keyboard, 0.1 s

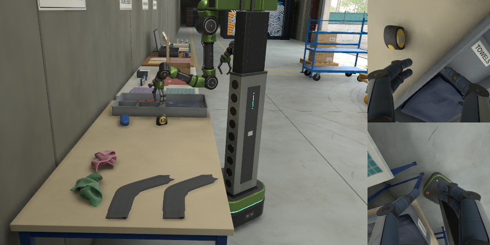R 359 509 2827, 0 100 0, 97 0 -24, 36, tips 0 -27 146, 12 26 147, -12 26 147. L -164 599 2215, -1 100 0, -61 -1 79, 65, tips 0 42 145, 12 -41 147, -12 -40 146. Base. Camera 1556, 1 32 95, 100 -2 0

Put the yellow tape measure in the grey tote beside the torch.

L> d5 f2 s19
